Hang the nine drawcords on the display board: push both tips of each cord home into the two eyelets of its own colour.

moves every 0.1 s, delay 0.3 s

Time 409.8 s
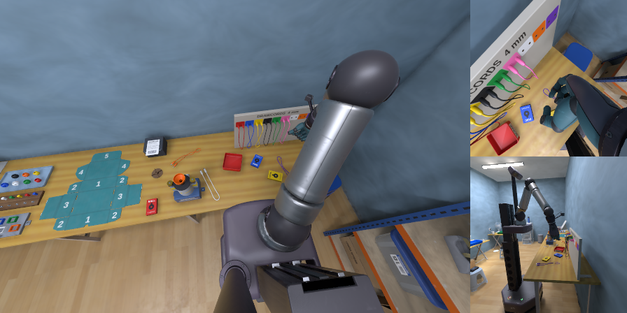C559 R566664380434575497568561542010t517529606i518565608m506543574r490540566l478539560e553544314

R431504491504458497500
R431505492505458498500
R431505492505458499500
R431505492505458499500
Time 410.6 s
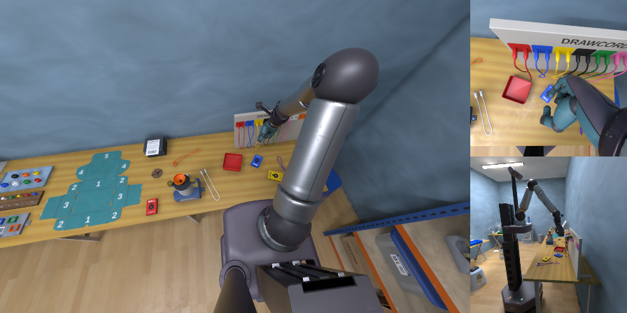C559 R523667373464580451508555583010t517529606i518565608m506543574r490540566l478539560e545545318

R431505491507458503500
R431505491507458504500
R431505491507459504500
R431505491506459505500
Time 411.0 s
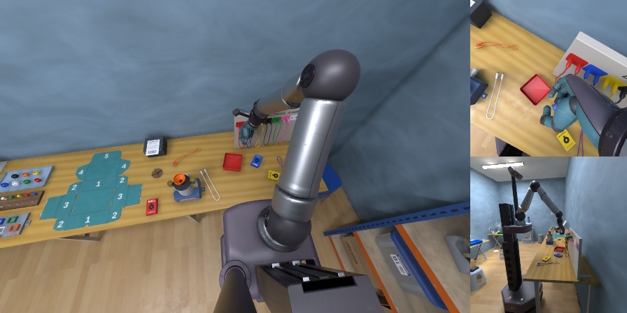C559 R502669370488583446468549581010t517529606i518565608m506543574r490540566l478539560e541548323

R431505490505459506500
R431508490504458507500
R433512490504458507500
R437521491504459510500
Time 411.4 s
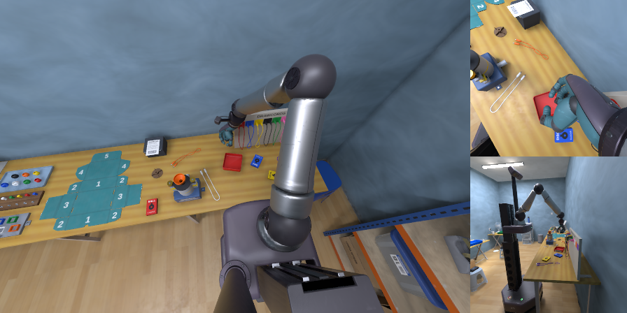C559 R481671368509587451433541561010t517529606i518565608m506543574r490540566l478539560e535555330

R443530492504460512500
R454540493503461516500
R464548494502462518500
R477555496500463519500
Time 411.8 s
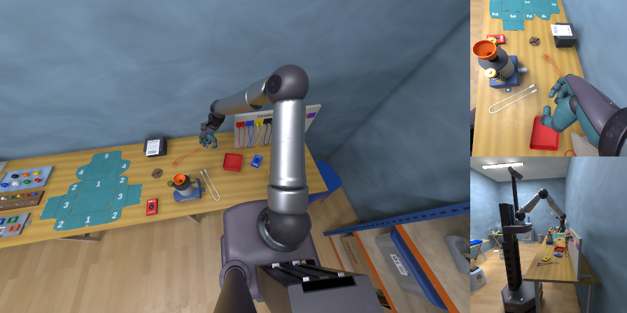C559 R460676366522590462409533526010t517529606i518565608m506543574r490540566l478539560e528567340

R486559497498463519500
R493561498497464516500
R497560498496467513500
R499551498498476509500
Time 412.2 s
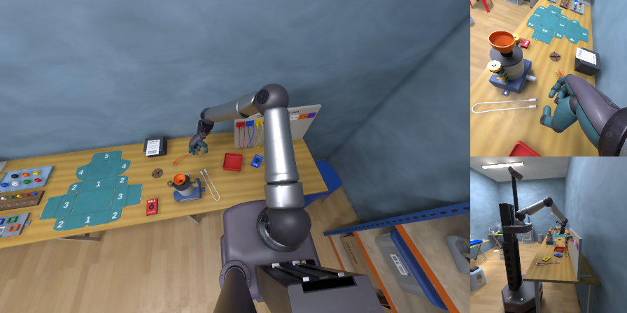C559 R449691365519594472402515486010t517529606i518565608m506543574r490540566l478539560e526591350

R501539498499486505500
R502523499500494502500
hold
hold
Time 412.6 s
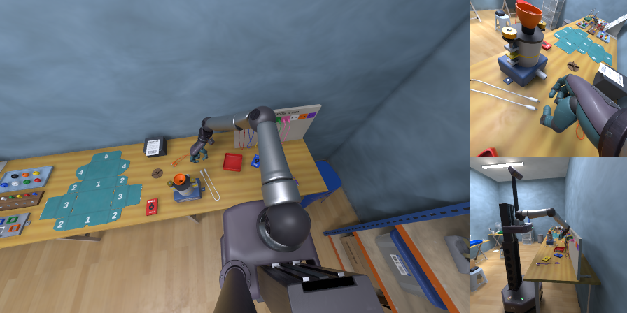C559 R447710364515595474411501454010t517529606i518565608m506543574r490540566l478539560e522612352

hold
hold
hold
hold
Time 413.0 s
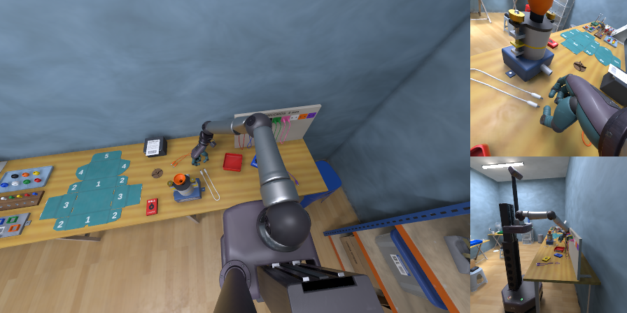C559 R447714365515595474413500451010t517529606i518565608m506543574r490540566l478539560e521615352

hold
R502499499
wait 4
R506508492498500503500
R510518485497500506500
R512527481496500508500
R510528483496500508500
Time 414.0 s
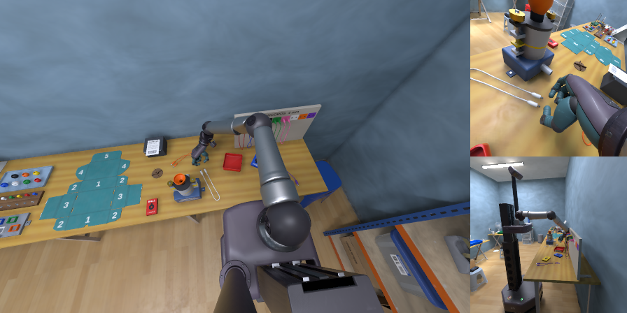C559 R448714364515595474413500451010t517529606i518565608m506543574r490540566l478539560e521615352

R507525489
R505519494
R507512499
R510506503
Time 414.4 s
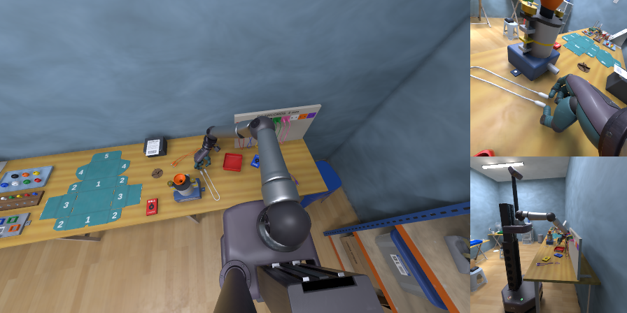C559 R450722359508595470413492451010t517529606i518565608m506543574r490540566l478539560e527623353

R513504506503500495500
R514505507505500491500
R513506506505499491500
R510507504i500500501
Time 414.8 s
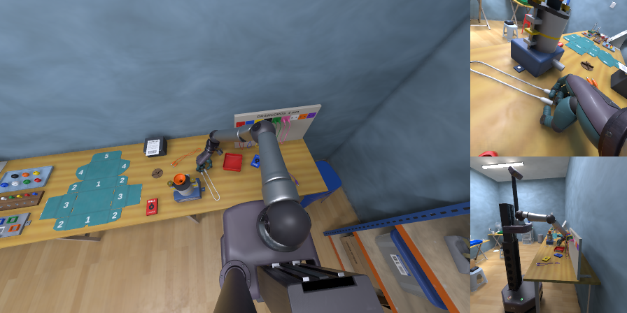C559 R452726359506595469413490451010t517529606i518565607m506543574r490540566l478539560e528625353

R507507502502500496500t500504500i500497501
Ri500496501
R502502499i500495500
Rt499503501i500495501
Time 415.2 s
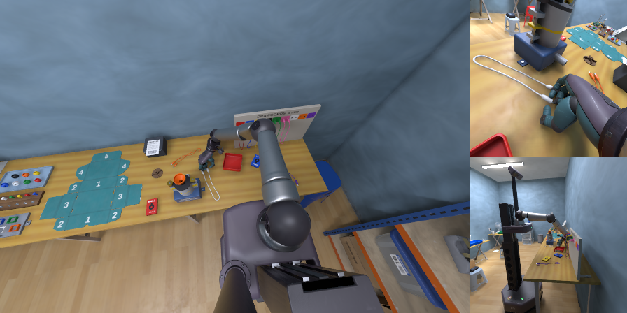C559 R456727362513595473413498451009t518530605i518564608m506543574r490540566l478539560e526623353

Ri501495500
Rt500499501
Rt499497500
Rt500500499i500499499m500500499
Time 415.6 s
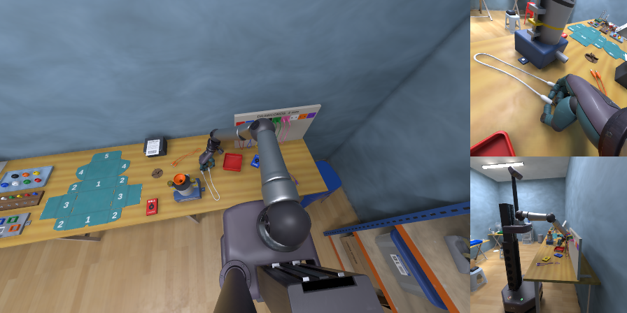C559 R456727362514595474413500451003t518533606i518559608m506543574r490540566l478539560e526622353

Rt500503499i500497499m500500497r500500498l501501498
Rt500506498i500496498r500500497
Rm500500497l501500497
Rt500505499i501495499m500500497r500500497l501500497
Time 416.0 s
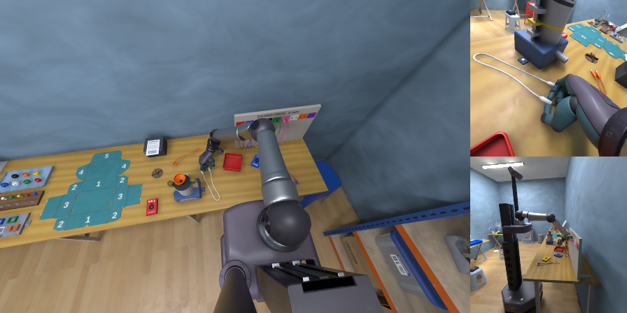C559 R456727362515595474413500451003t518533605i519557607m506544574r490540566l479539560e526622353

Rm500500497r500500497
hold
Rm500500497r500500497l500500498
hold
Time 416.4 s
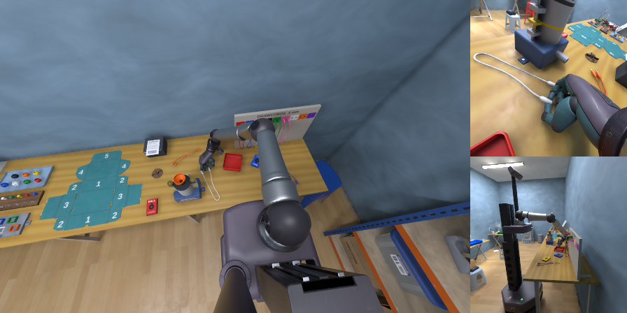C559 R456727362515595474413500451000t518535605i519556607m506544570r490540562l479539556e526622353

hold
Rt500505498m500500497r500501498l500501498
hold
Rr499501498l500501498
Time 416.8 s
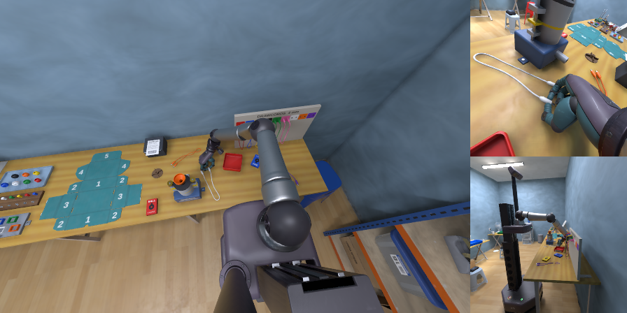C559 R456727362515595474413500451000t518535605i519556607m506544567r491540559l479540554e526622353

R502498499t501508497i501493497m500501498
R502493498i501492496r499501499l500501499
R501484498t501509496
R500474499500501500500t501507497i501493497r500501499l500501499
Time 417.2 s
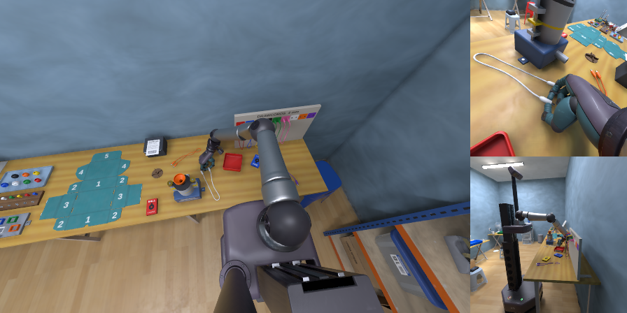C559 R456727362515595474413500451000t518535605i519556607m506544564r490541557l479541552e526622353

R497461498500505500500t501504499i501496499r500501499
R494450497500510500500t501503499
R505447491500515500500i501496498r500501500
R522451486500518500500t500504498m500500501l500500501
